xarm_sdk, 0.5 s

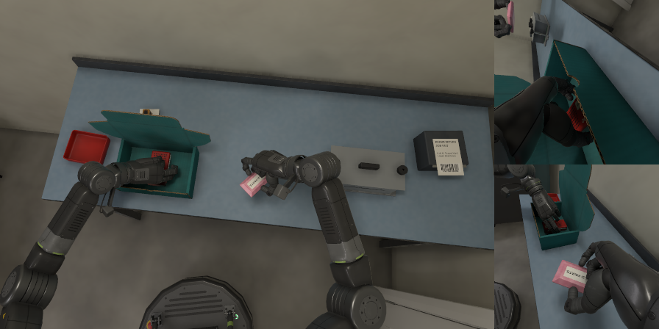R 516 -301 154, -27 32 -91, 79 61 -2, 26, tips 16 18 107, 16 75 108, 6 45 62, -10 43 56, -22 42 51. L 616 -13 28, 49 -8 -87, 21 98 3, 72, tips 16 -3 124, 24 -90 125, 6 -91 125, -10 -42 58, -22 -41 54. Base. Camera 316 -263 1050, 27 -2 -96, -9 -100 0
right.set_servo_cartesian([516.0, -301.1, 153.6, -178.9, -25.0, 127.1])
right.set_gripper_position(233)
right.move_thumb(15.7, 18.3, 107.4)
right.move_index(16.3, 74.5, 107.6)
right.move_middle(6.3, 44.7, 62.5)
right.move_ring(-10.0, 42.7, 56.3)
right.move_little(-22.1, 41.9, 51.3)
left.set_servo_cartesian([616.5, -12.5, 27.5, 177.9, 30.0, 167.0])
left.set_gripper_position(641)
left.move_thumb(15.6, -3.0, 124.5)
left.move_index(24.4, -90.4, 125.4)
left.move_middle(5.9, -90.5, 124.8)
left.move_ring(-10.3, -41.7, 58.4)
left.move_little(-22.1, -40.9, 53.8)
base.move(0.0, 0.0, 0.0)

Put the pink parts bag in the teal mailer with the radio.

right.set_servo_cartesian([516.0, -301.3, 153.6, -178.8, -24.9, 127.1])
right.set_gripper_position(99)
right.move_thumb(16.5, 25.5, 105.0)
right.move_index(17.3, 66.7, 105.3)
right.move_middle(6.3, 44.8, 62.4)
right.move_ring(-10.1, 42.5, 56.9)
right.move_little(-21.3, 41.4, 51.8)
left.set_servo_cartesian([616.8, -12.3, 56.2, 177.9, 30.1, 167.0])
left.set_gripper_position(661)
left.move_thumb(15.3, -1.9, 124.4)
left.move_index(23.4, -91.5, 125.4)
left.move_middle(5.8, -91.7, 124.8)
left.move_ring(-10.2, -40.1, 65.5)
left.move_little(-21.4, -39.0, 59.9)
base.move(-0.1, 0.0, 0.0)
